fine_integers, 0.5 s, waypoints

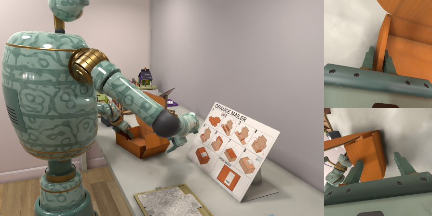R 430 -207 890, 4 72 -69, -3 -69 -72, 75. L 437 90 825, 60 -4 -80, -5 -100 1, 20. Base. Camera -445 -1137 1456, 64 71 -30, 75 -67 3
42999,-20714,89016,-23376,579,-324,7520,43671,8989,82505,29567,-703,9801,2022,0,0,0

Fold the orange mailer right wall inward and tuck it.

43376,-12721,87771,-23909,841,-1064,7853,43751,9069,81898,29544,-509,10112,2022,-10,15,8
